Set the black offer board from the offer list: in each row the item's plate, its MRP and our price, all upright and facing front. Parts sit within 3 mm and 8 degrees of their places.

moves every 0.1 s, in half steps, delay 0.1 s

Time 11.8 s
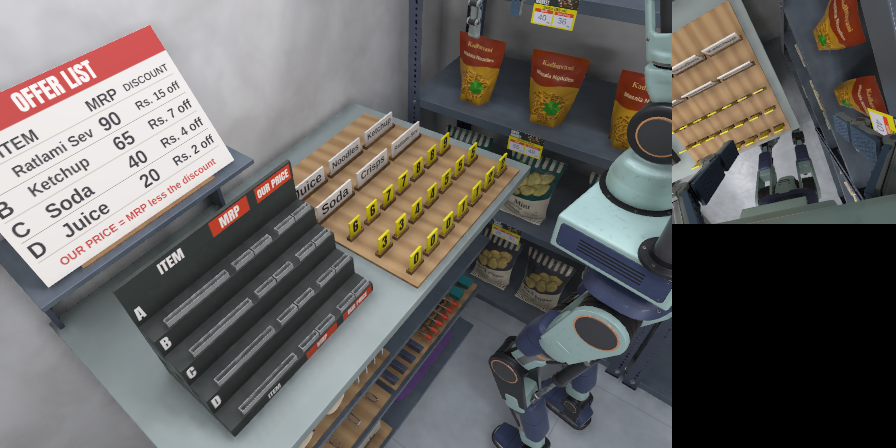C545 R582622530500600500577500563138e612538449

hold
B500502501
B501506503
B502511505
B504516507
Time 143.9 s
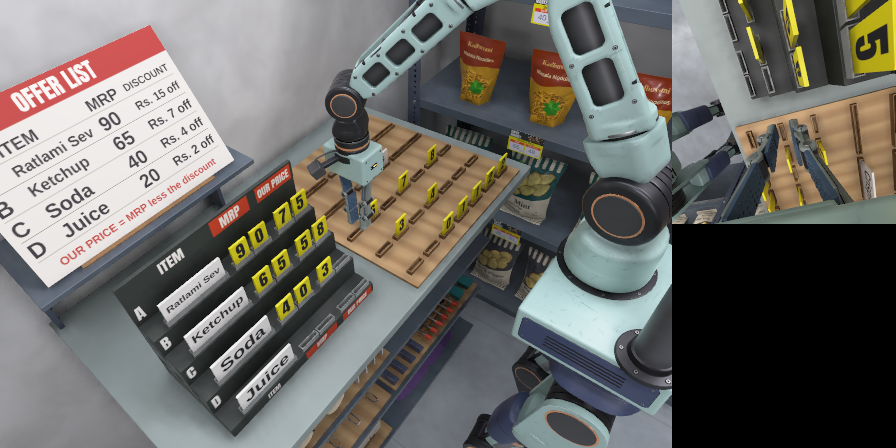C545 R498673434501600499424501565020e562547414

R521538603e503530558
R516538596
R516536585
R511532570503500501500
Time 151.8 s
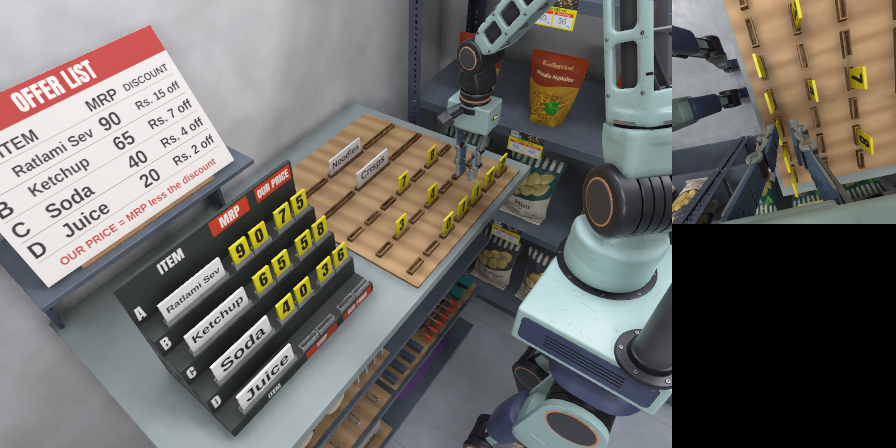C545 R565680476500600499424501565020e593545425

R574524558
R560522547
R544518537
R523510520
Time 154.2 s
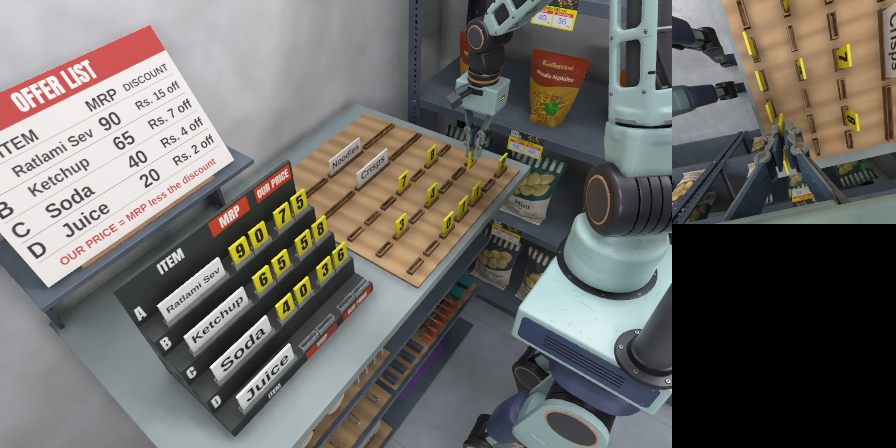C545 R564673480500600500424500565004e594544424

R420492423
R422498419
R424500418
R423504417
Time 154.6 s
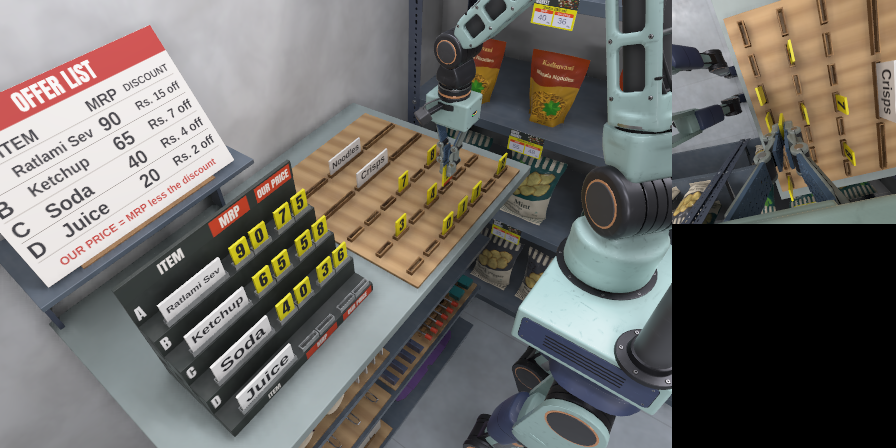C545 R544671461501600500424500565004e586540414

R426506418
R429506418
R428506417
R427508415
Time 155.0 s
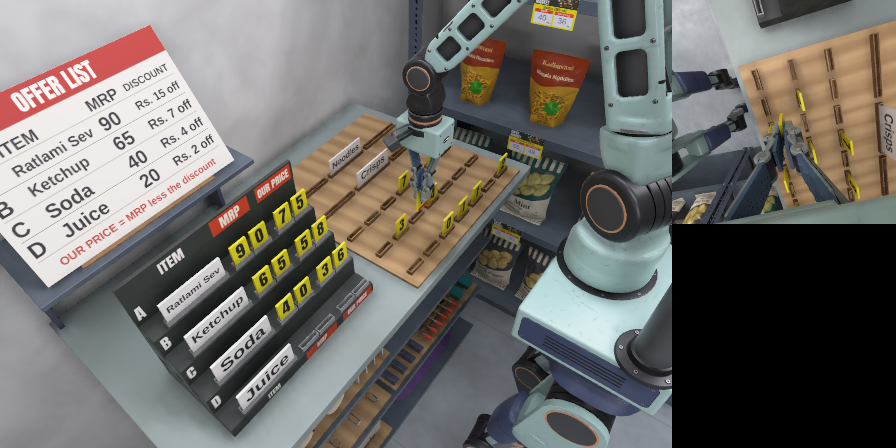C545 R528672443501600500424500565004e580539410

R427508415
R427508415
R428508417
R428508417
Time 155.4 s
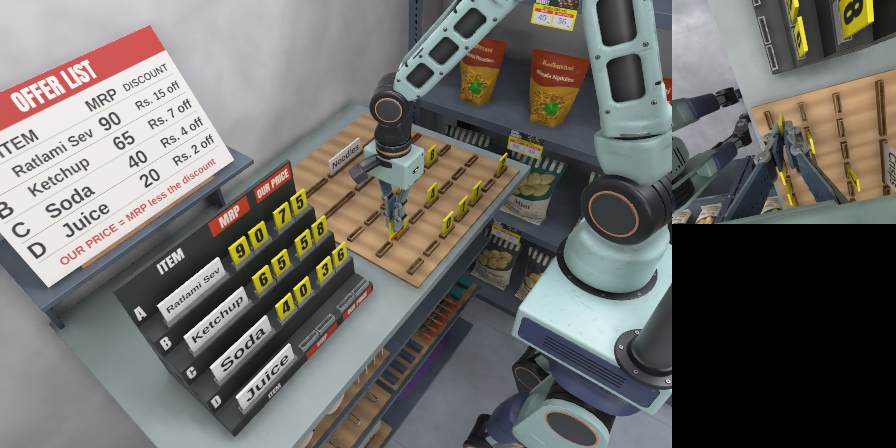C545 R513674426501600500424501565004e573540409

R429506418
R426506418
R423508417
R426510418e442528494
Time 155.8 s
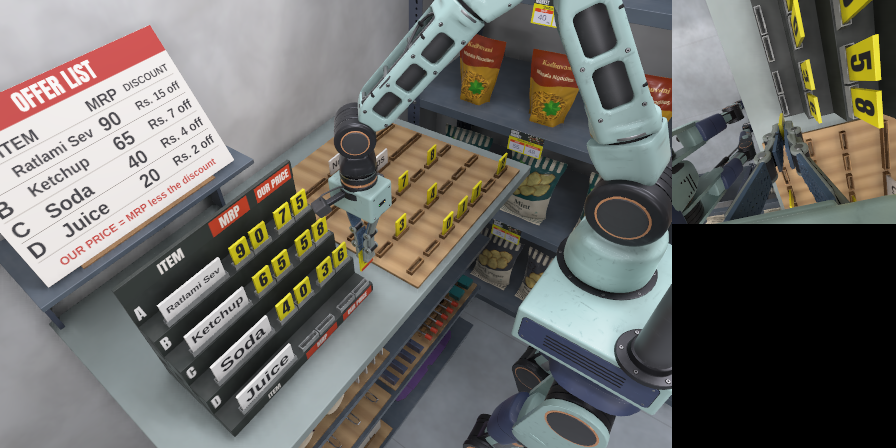C545 R497675408501600500424500565004e562544406

R427510419
R427510419498500501500
R427512419
R430514420
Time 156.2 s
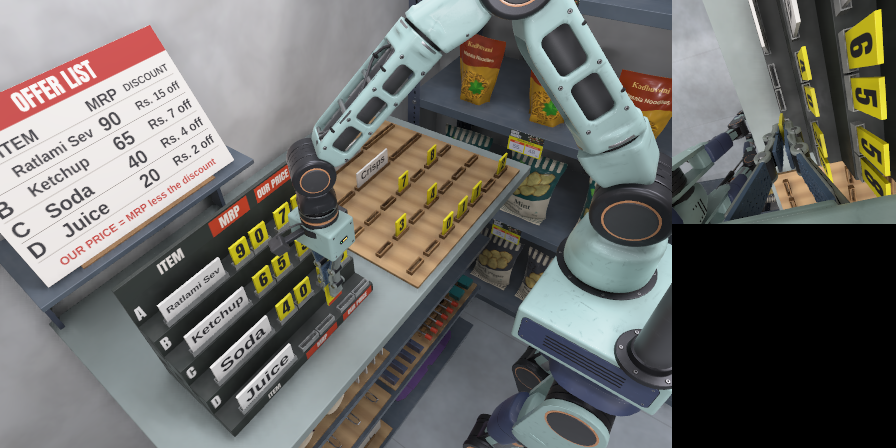C545 R478678388501600500424501565004e544553402

R444518436
R458518453
R480510476
R495502494
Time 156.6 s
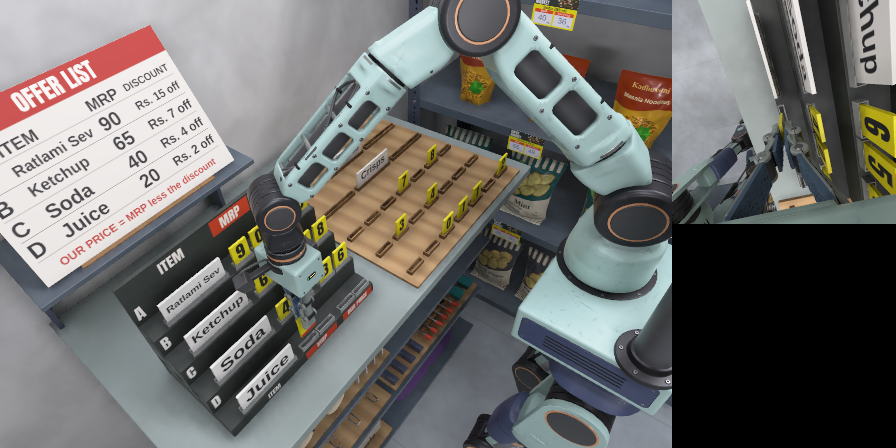C545 R469682377501600500424501565004e536559398

hold
hold
R501522502
R501542502
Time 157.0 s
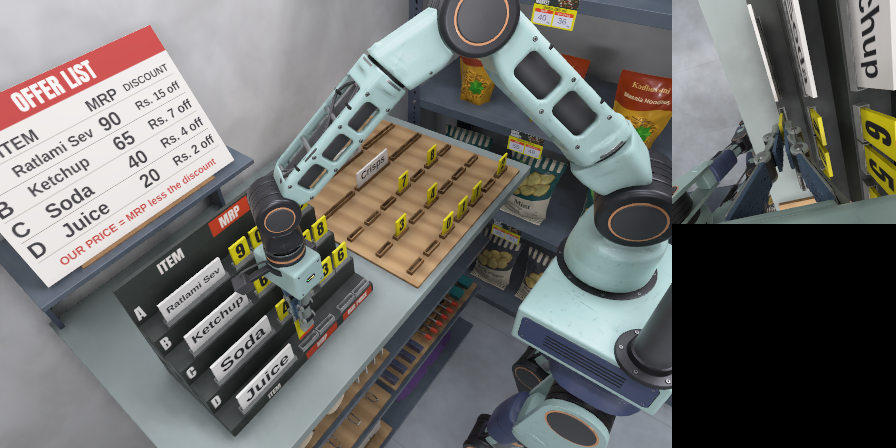C545 R469683377501600500424501565004e535560398

R499544503
R498530501
R502518499
R500512500500500500514
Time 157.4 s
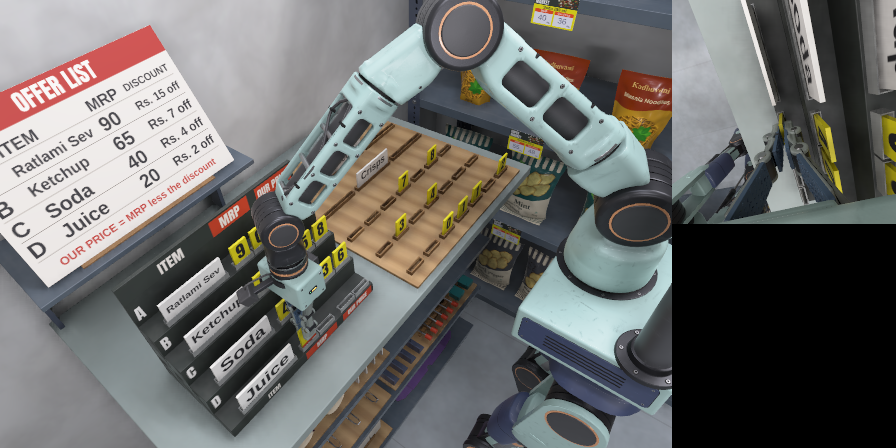C545 R469690378501600500424501565004e532563398

hold
hold
hold
hold
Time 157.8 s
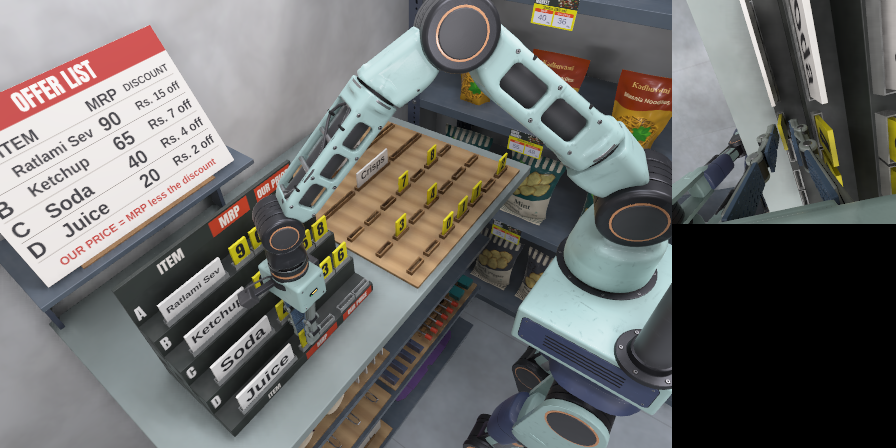C545 R469691378501600500424501565020e531563398

hold
hold
hold
R500496500
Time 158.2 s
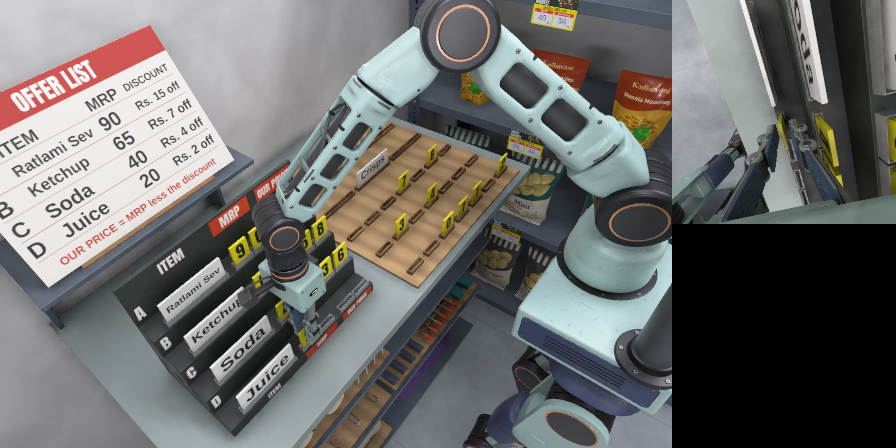C545 R469691378501600500424501565020e532563398

R500476500
R504454503
R520448515
R540452530
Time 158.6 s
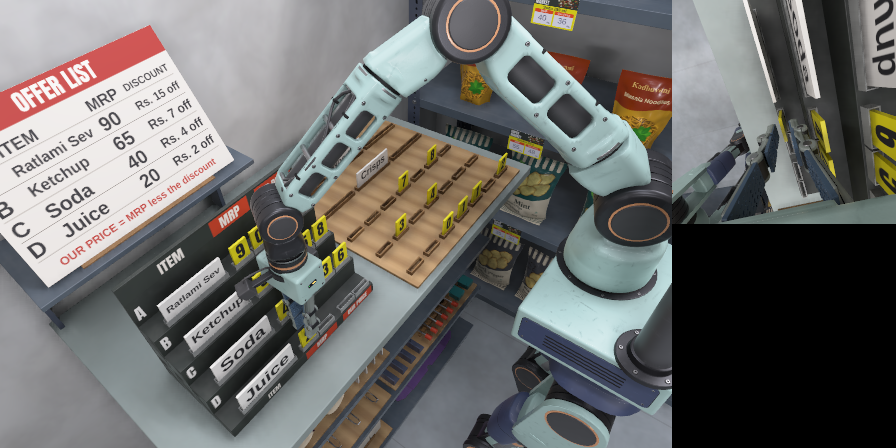C545 R471683379501600500424501565020e536559399

R557464546
R567476559
R574488569
R579494574
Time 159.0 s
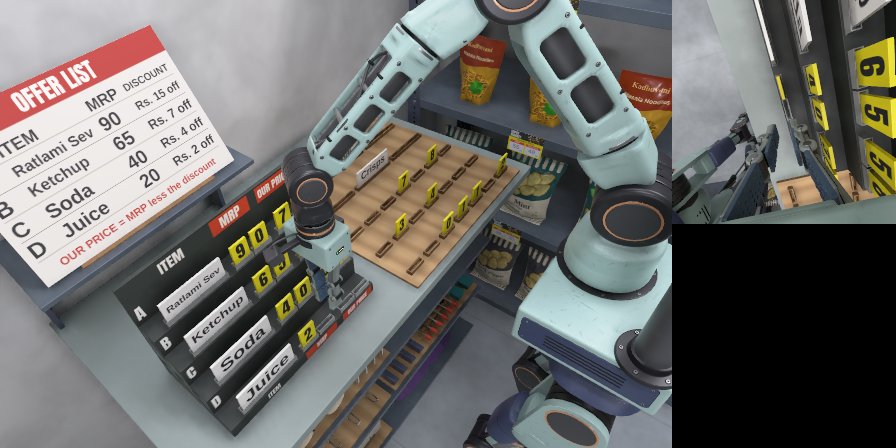C545 R483677389500600500424500565020e546551402

R582498576
R582502576502498499500
R582506576
R579508575
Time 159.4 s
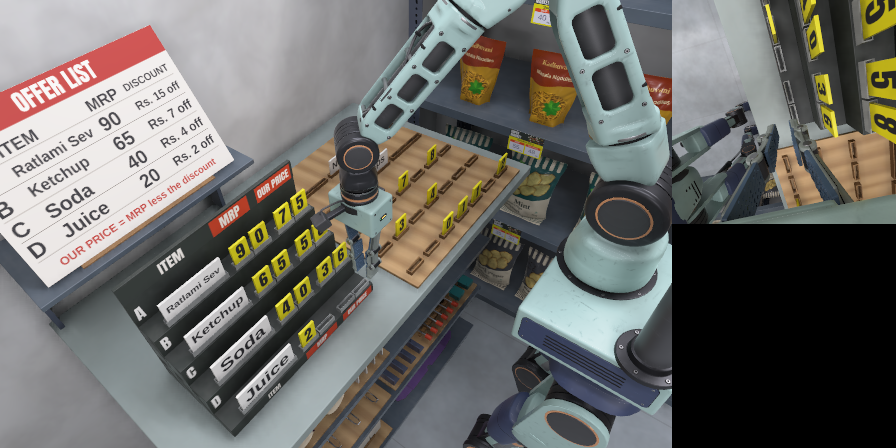C545 R503677408500600500424500564020e563543406

R578508576
R578508576
R579510575
R580512577
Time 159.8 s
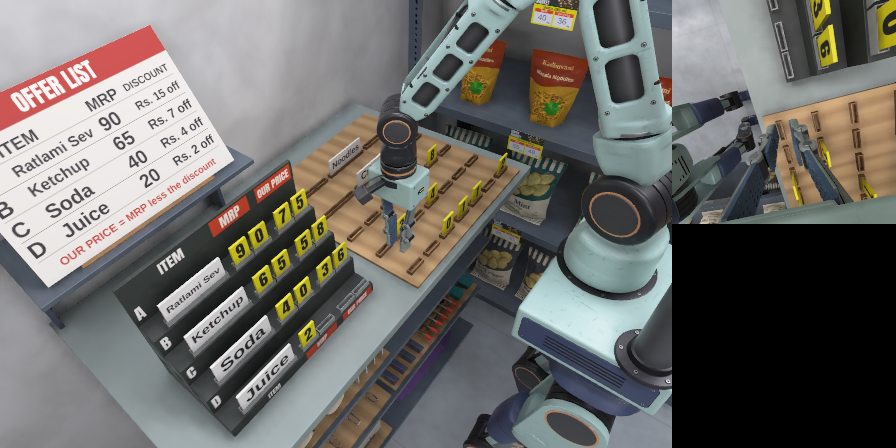C545 R521679424500600499424500564020e573541409

R580512577
R577514574
R572516570
R569516567
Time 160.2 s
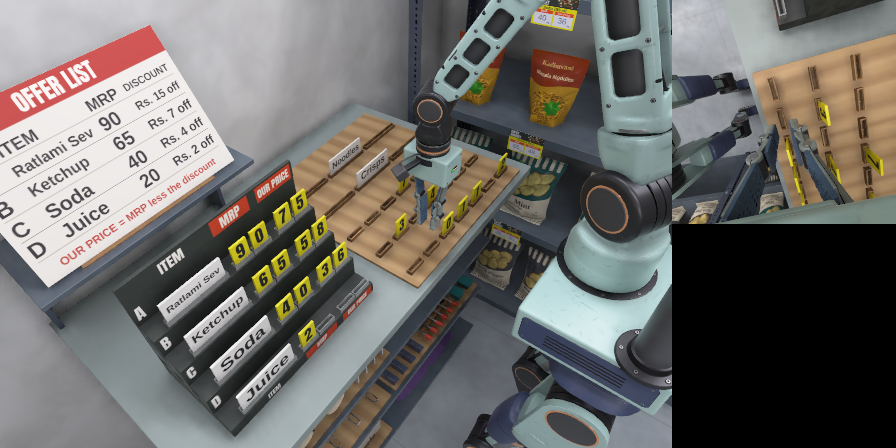C545 R536682439500600499424500564020e579540413

R557516555
R539516541
R519510522
R505504506
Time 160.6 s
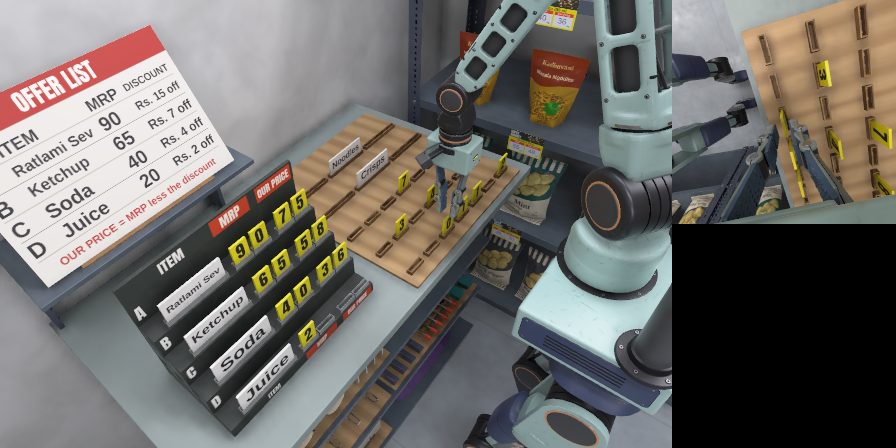C545 R547686449500600499424501564020e584542419

hold
hold
hold
R501524497500502500500
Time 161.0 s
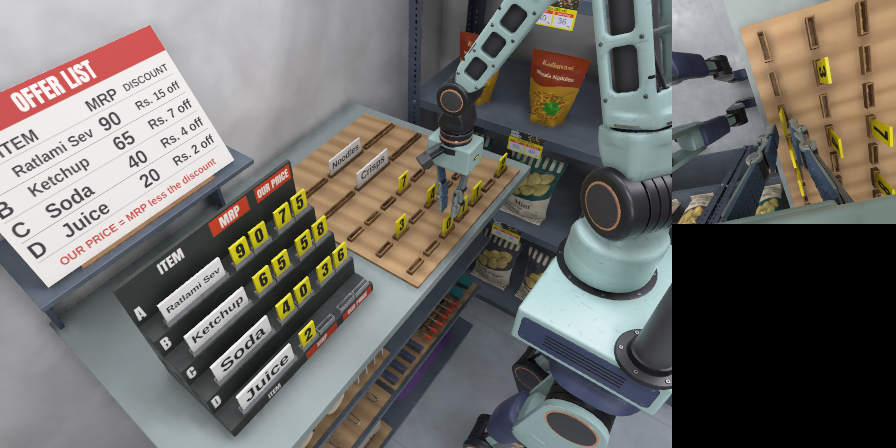C545 R547686450500600500424501564020e584542419

R501546497
R499548498
R498534501500500500480
R500518500
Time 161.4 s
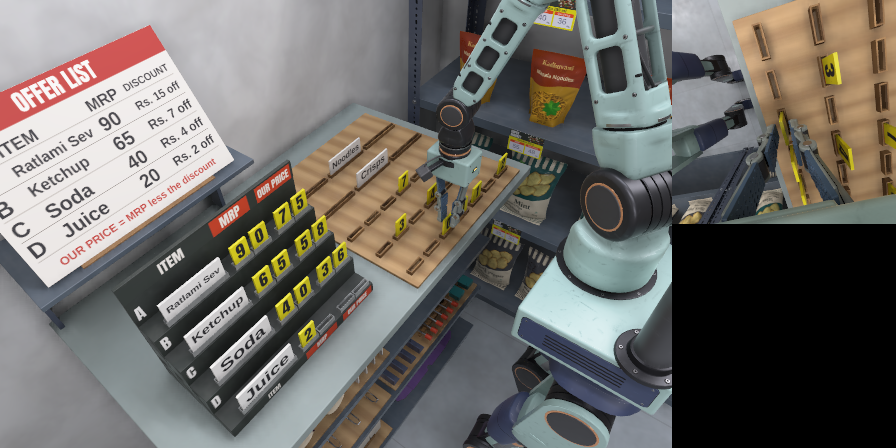C545 R548695449501600499424501565019e579547426

R500508500
hold
hold
R500460500
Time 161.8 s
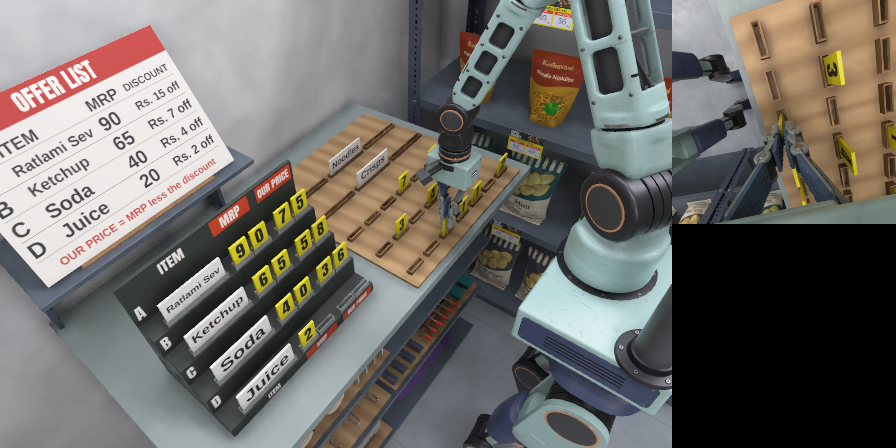C545 R547696449500600499424501565004e579547426

R498422496
R486414484
R469434471
R446452455
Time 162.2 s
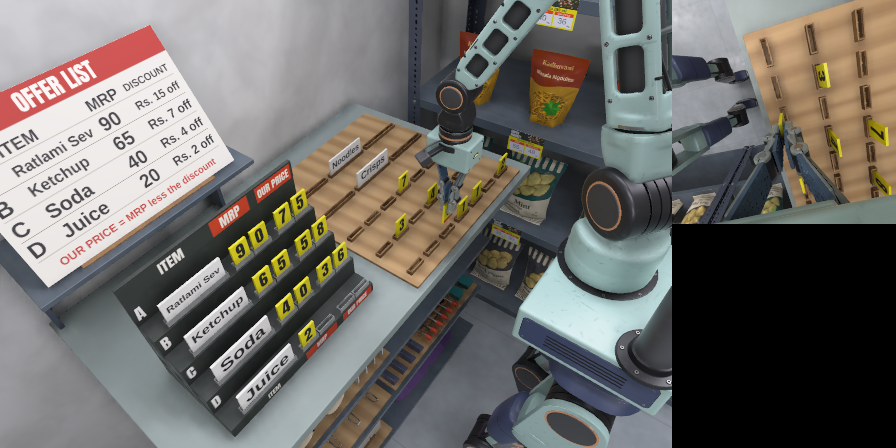C545 R544680446500600500424500565004e585539413

R432466439
R423478430
R419488425
R416496424
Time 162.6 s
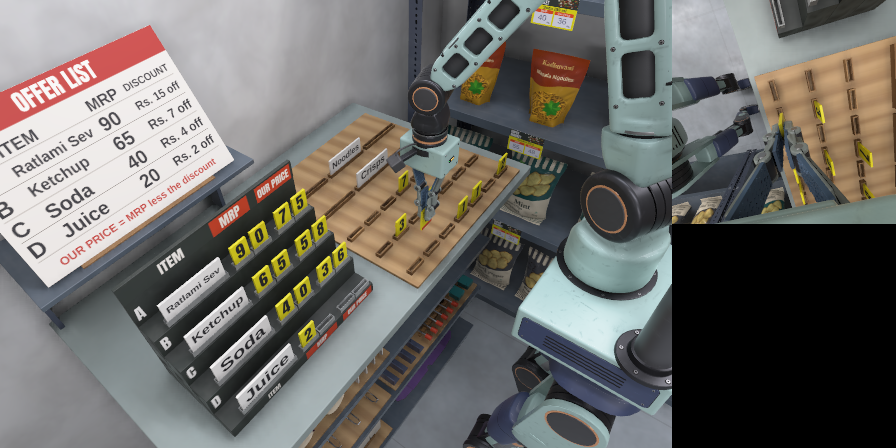C545 R528674432501600500424501565004e580538407

R416502424
R417504426
R419504425
R419506425
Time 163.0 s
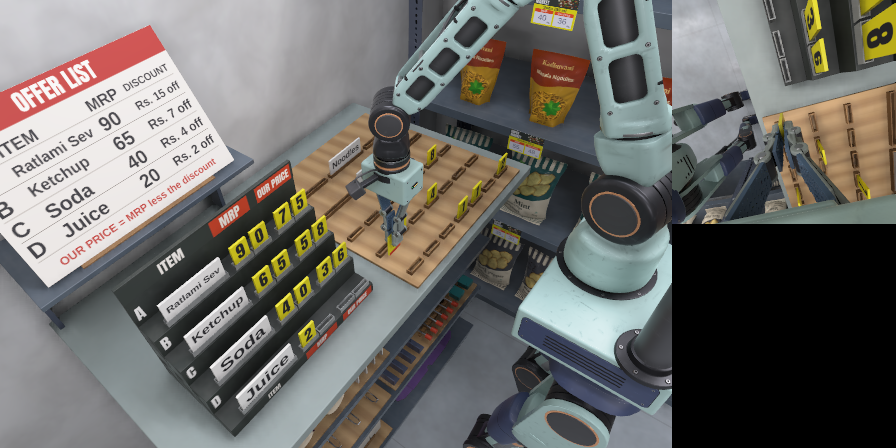C545 R510675416501600500424501565004e569541407

R416508424
R417510426
R419512425
R422514428
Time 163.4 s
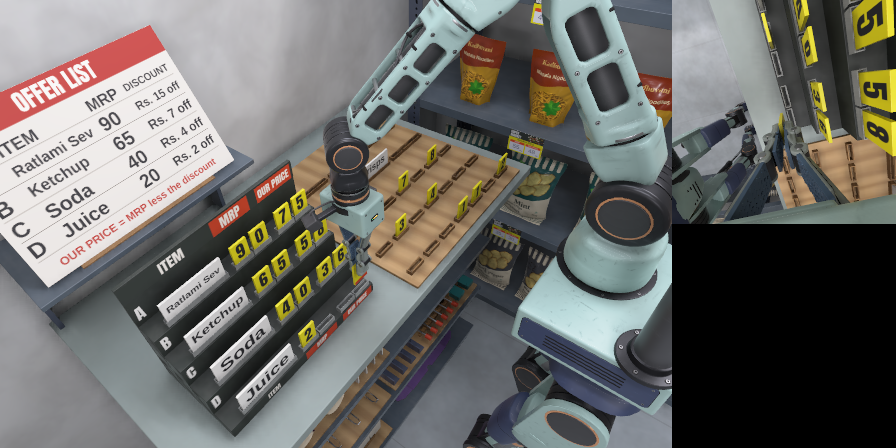C545 R491677399501600500424501565004e554547406

R427516435
R440516447
R457516460
R476510478
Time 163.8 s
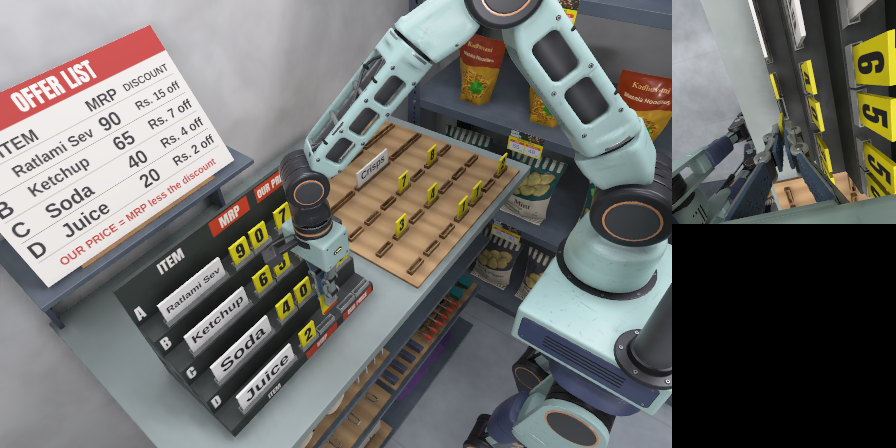C545 R479680388501600500424501565004e545553403

hold
hold
R501500502500500500500
R500504500
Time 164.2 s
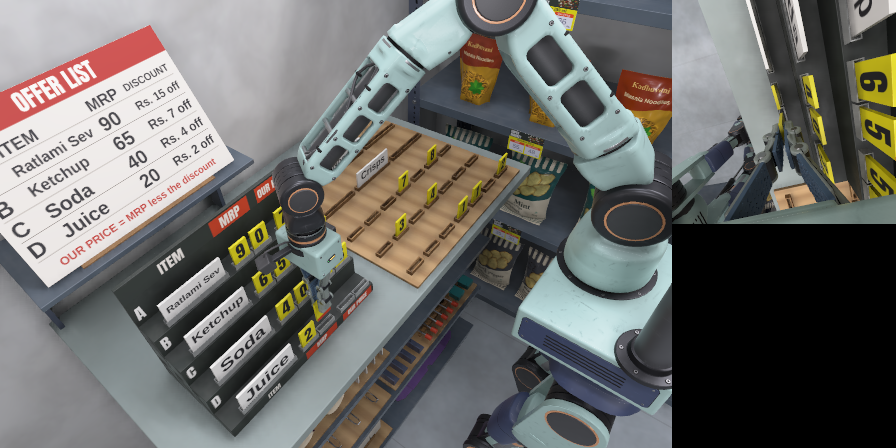C545 R477681387501600500424500565004e542555402

R500522500
R500540500
R500542500
R500530500
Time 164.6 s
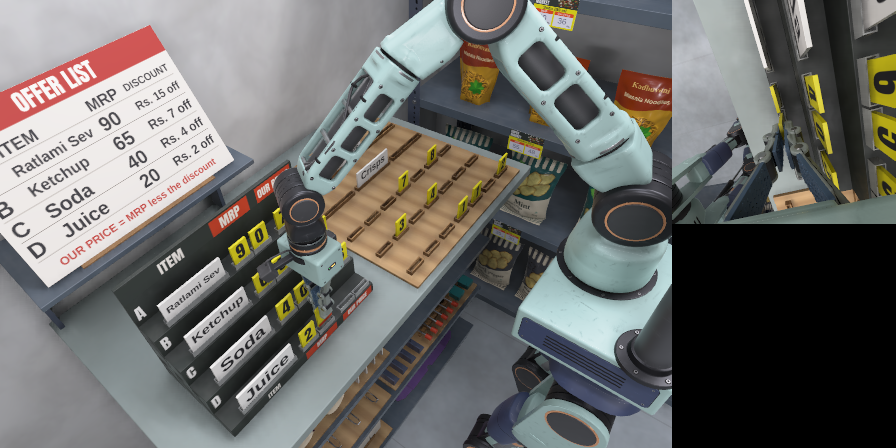C545 R477688387501600500424501565004e538558402

R501518502
R500510500500500500514
hold
R500502500
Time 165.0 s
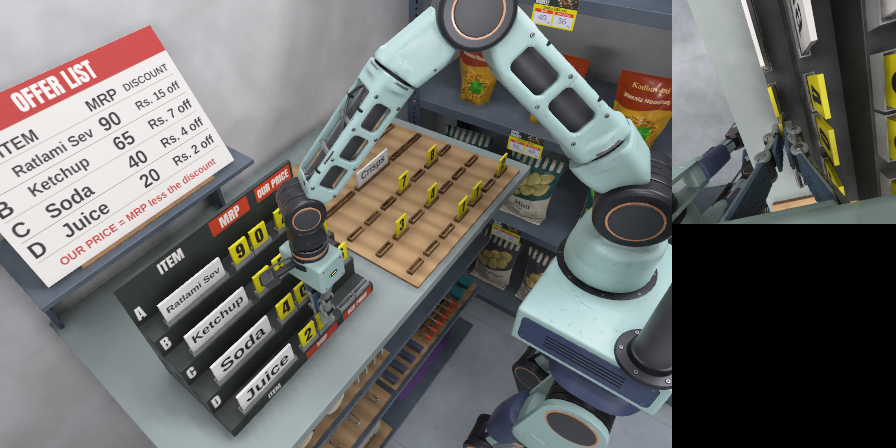C545 R477691387501600500424501565008e537559403

hold
hold
hold
hold
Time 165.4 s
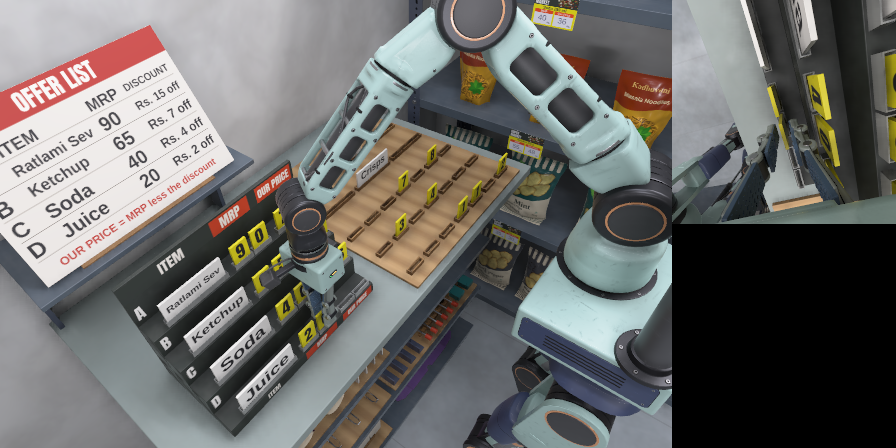C545 R477691387501600500424501565020e537559403

hold
R500476500
R504452503
R519446518
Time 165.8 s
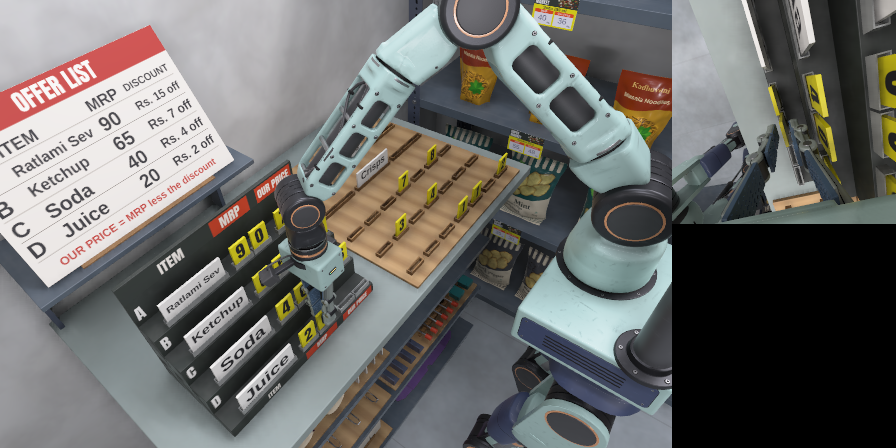C545 R477686387501600500424501565020e540557402

R540456534
R560468553
R574480569
R579490575
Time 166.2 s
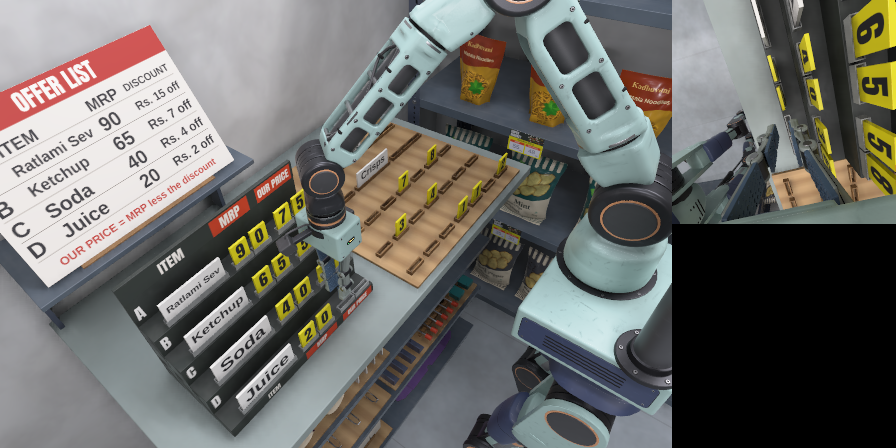C545 R490678398500600500424500565020e553548405

R582498576
R581502575
R580504577
R578506576
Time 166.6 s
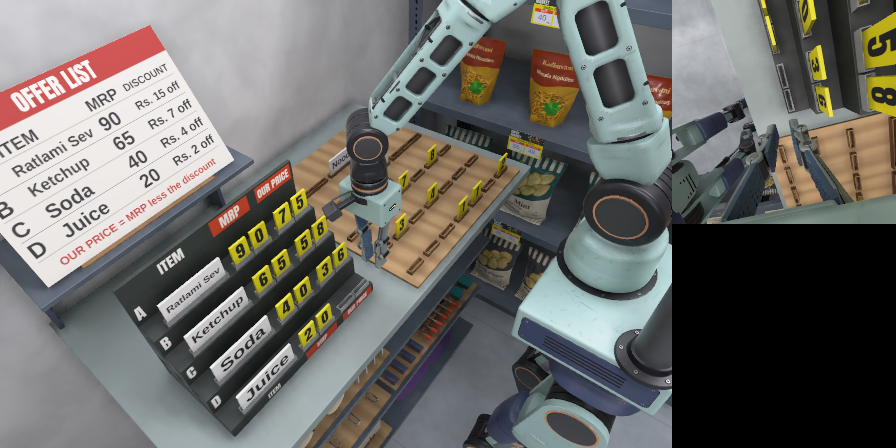C545 R508678414500600499424501565020e566543409

R579508575
R581508575
R580508577
R580508577
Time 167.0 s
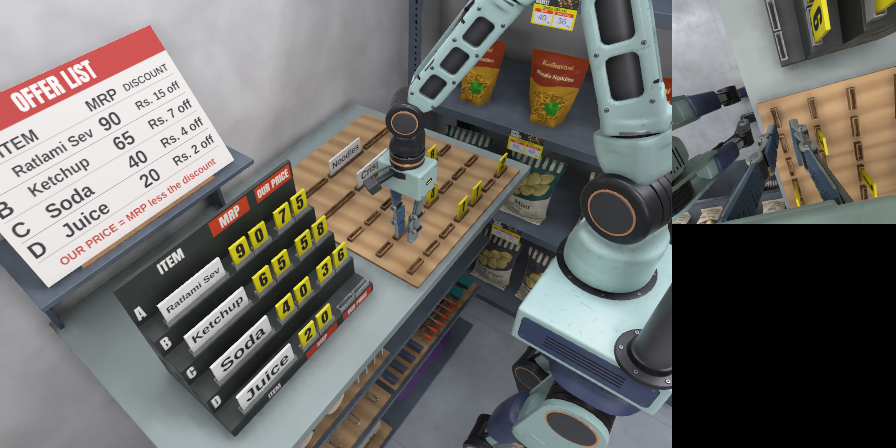C545 R526680431500600499424501565020e576541412

R580508577e541500523
R579510575
R580510577
R580512577
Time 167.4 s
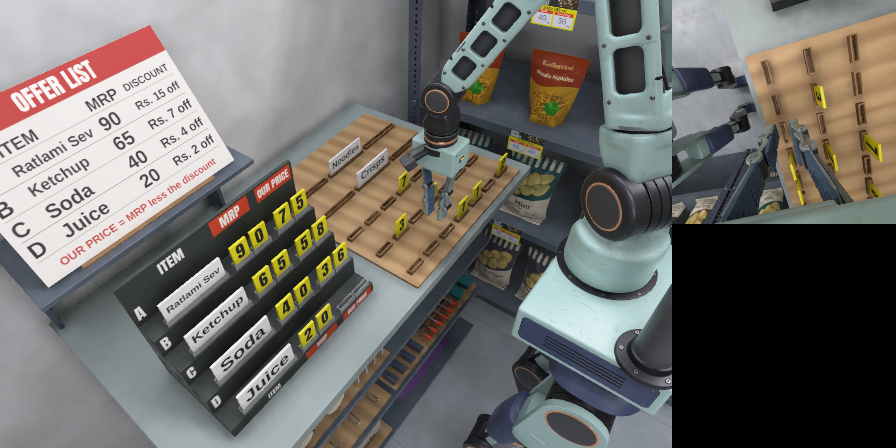C545 R544682448500600499424501565020e585541417

R577514574
R563516563
R544516546
R522510523
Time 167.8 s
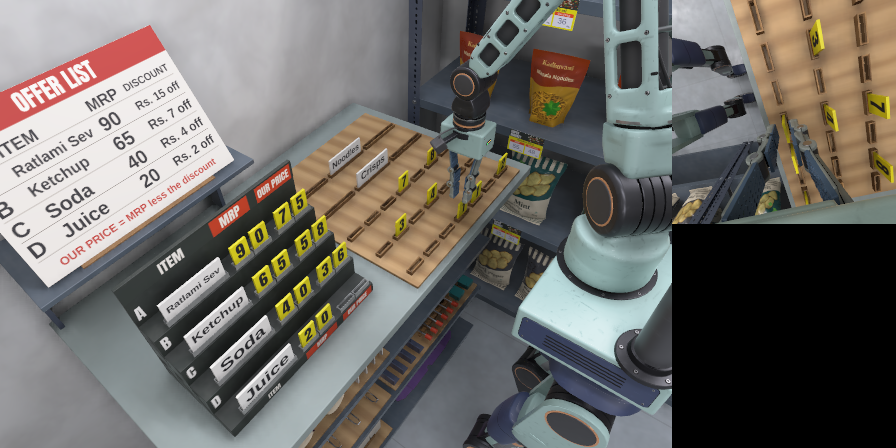C545 R557686461500600499424501565020e591544424

hold
hold
hold
R499524498
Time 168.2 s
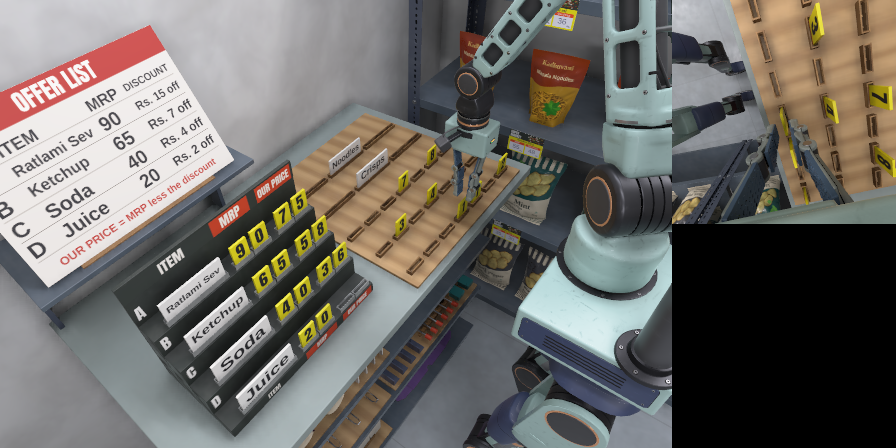C545 R558686462501600499424501565020e591544424

R499548498
R497548499
R497532499501500502480
R500518500
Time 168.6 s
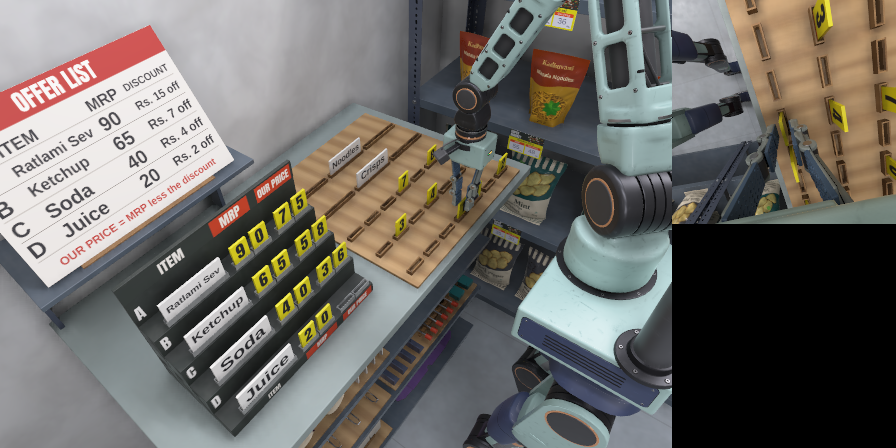C545 R558695462501600499424501565020e588548431

hold
R500502500
hold
hold
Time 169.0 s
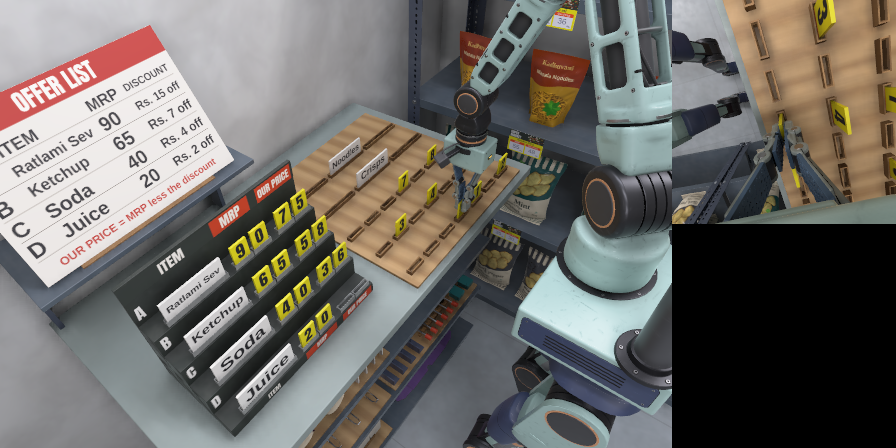C545 R558696462500600500424500565004e588549432

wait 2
R500460500
R498420496
R486416484
R469434471
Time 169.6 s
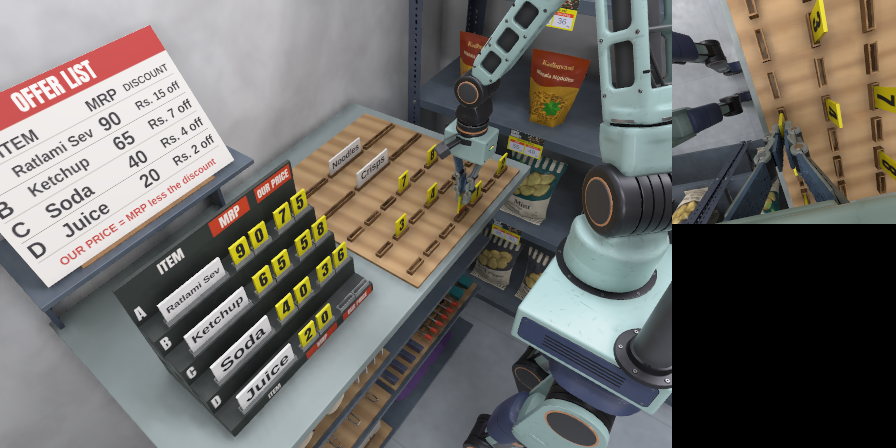C545 R558685461500600500424500565004e591542421

R448452454499500498500
R432464439
R423478430
R419490425
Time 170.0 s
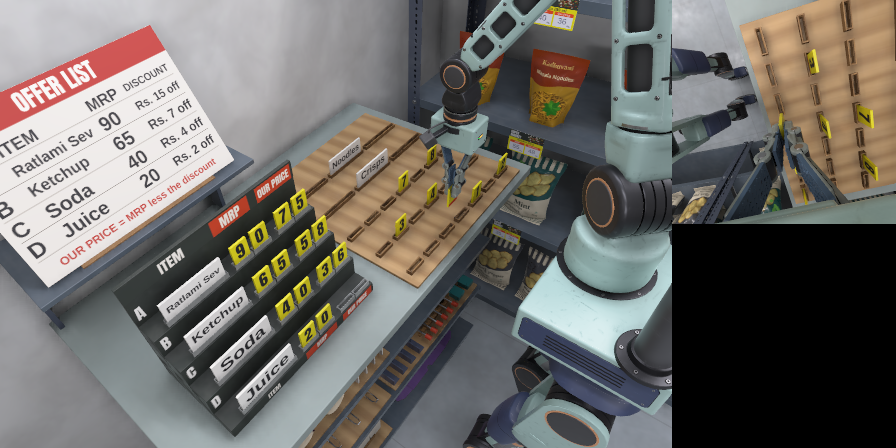C545 R545675450501600501424500565004e587539411

R417496426
R417500426
R420504427
R417506426
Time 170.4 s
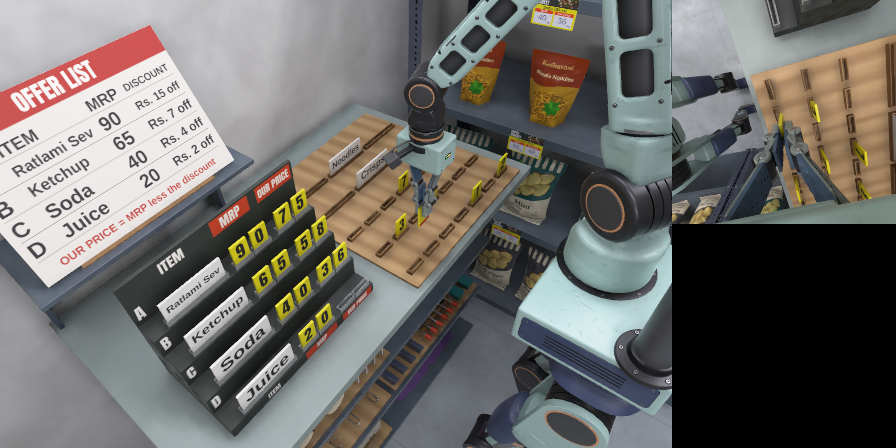C545 R529674436501600501424501565004e581539410

R416506424
R418508424
R419510425
R420512427
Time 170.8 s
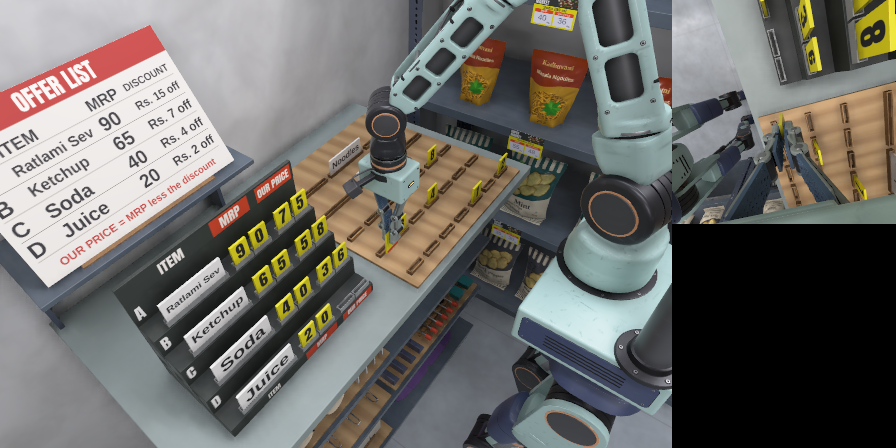C545 R511676420502600501424501565004e570542410

R421514431
R427516435
R439518445
R455516461
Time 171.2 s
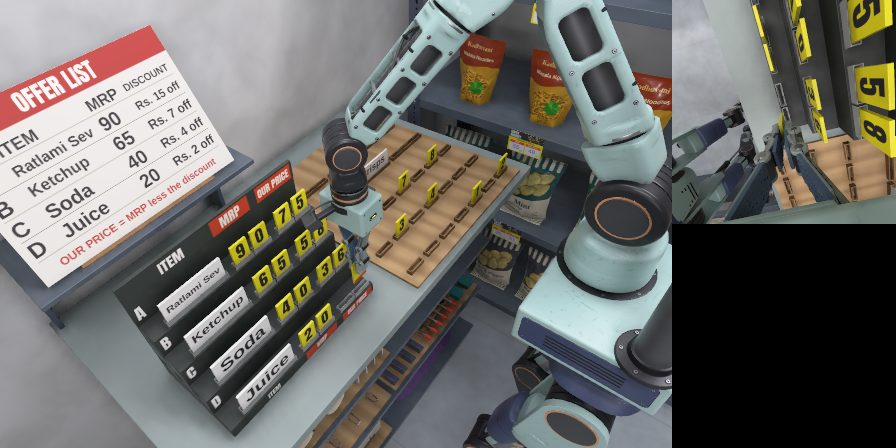C545 R493679404502600500424501565004e555548409

R477510480
R495502494
hold
R500500500
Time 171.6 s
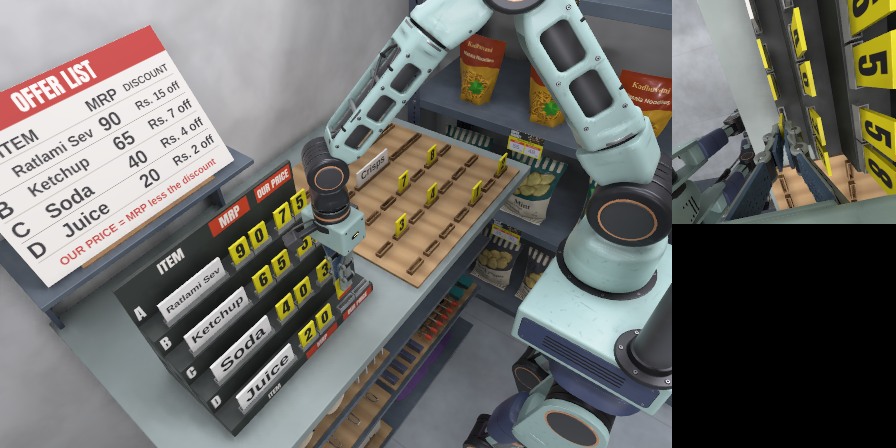C545 R487681399501600500424500565004e550551408

R500504500
R500522500
R500540500498500501500
R499542498
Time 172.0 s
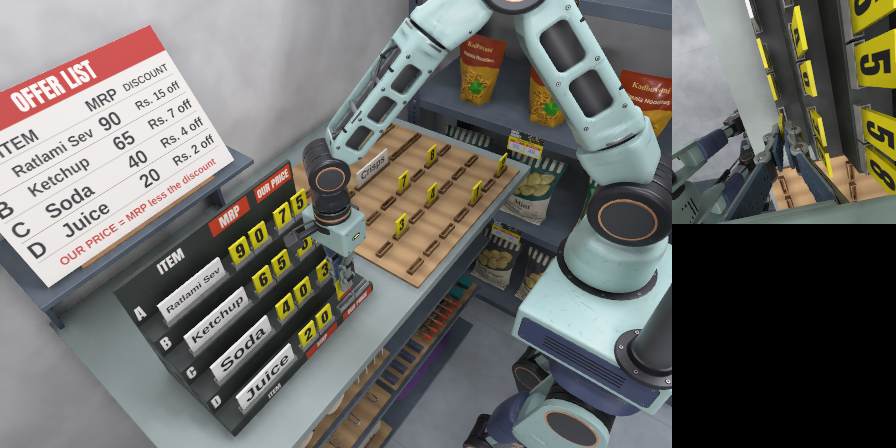C545 R487684399501600500424501565004e547553409

R500530500
R500518500
R500510500500500500514
R500506500
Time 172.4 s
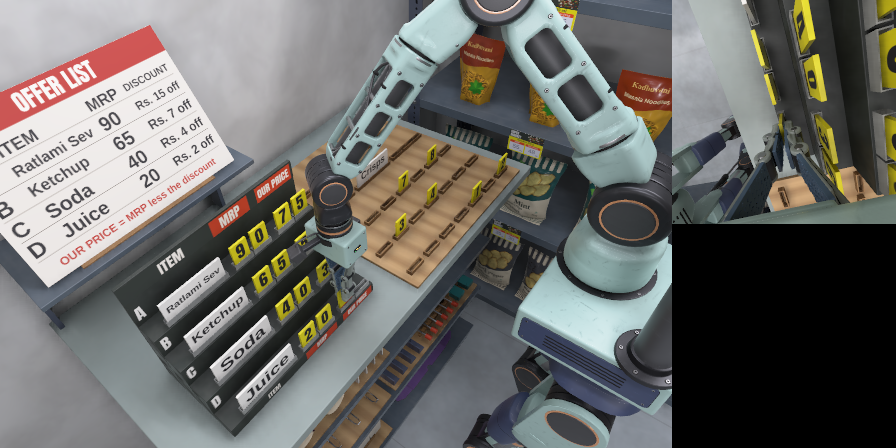C545 R487690399501600500424501565004e545555410

hold
hold
hold
hold
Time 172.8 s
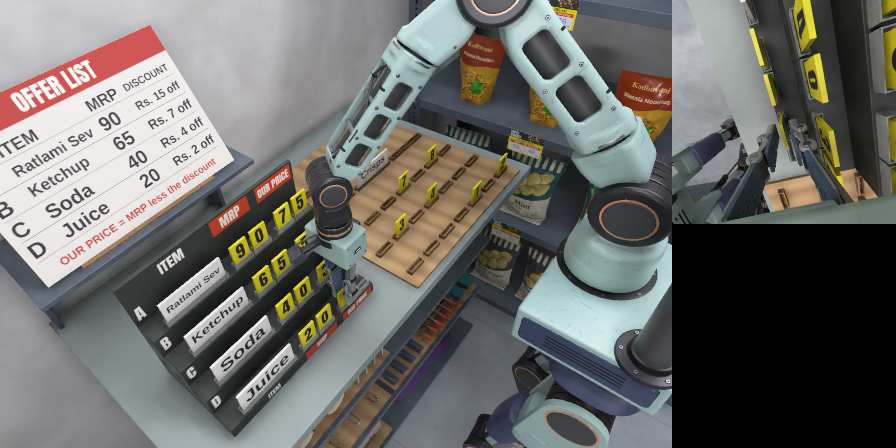C545 R487691399501600500424501565020e544556410

hold
hold
hold
R500476500
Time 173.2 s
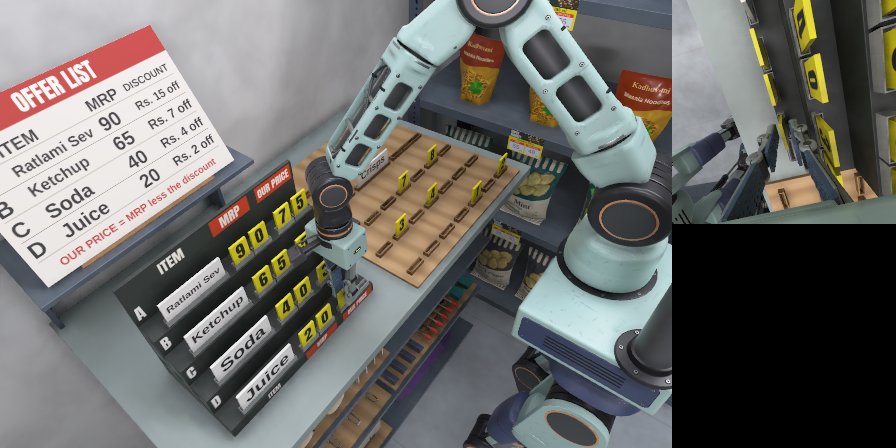C545 R487691399501600500424501565020e544556410

R504452503
R520444515
R539452532
R551460553
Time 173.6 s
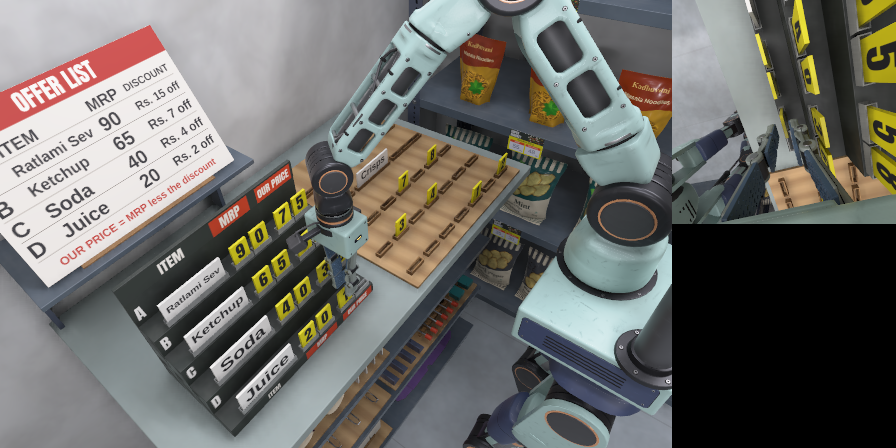C545 R490681401500600500424501565020e554549409

R558470572
R558482586
R554492592
R553498599502498499500
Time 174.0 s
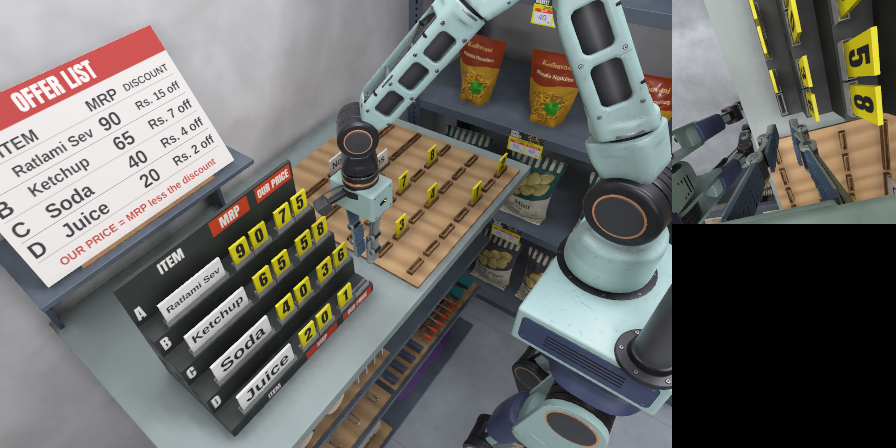C545 R503676417500600499424501565020e566544412

R549500601
R547502600
R545506600e528510542
R545508600
